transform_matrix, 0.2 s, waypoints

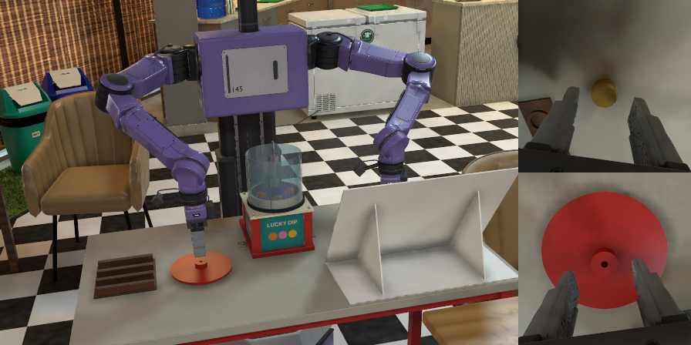R 563 -250 71, 0 0 -100, -100 1 0, 54. L 473 294 46, 0 0 -100, -94 35 0, 51. Base. Camera 1896 -327 770, -92 17 -36, 20 98 -5
right matrix: -0.014 -1.000 -0.003 0.563 -1.000 0.014 -0.001 -0.250 0.001 0.003 -1.000 0.071; gripper: 0.054
left matrix: -0.354 -0.935 -0.002 0.473 -0.935 0.354 0.001 0.294 0.000 0.002 -1.000 0.046; gripper: 0.051
base: 0.000 0.000 0.000

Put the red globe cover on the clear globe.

right matrix: -0.013 -1.000 0.006 0.564 -1.000 0.013 0.000 -0.249 0.000 -0.006 -1.000 0.057
left matrix: -0.354 -0.935 -0.002 0.473 -0.935 0.354 0.001 0.295 0.000 0.002 -1.000 0.047
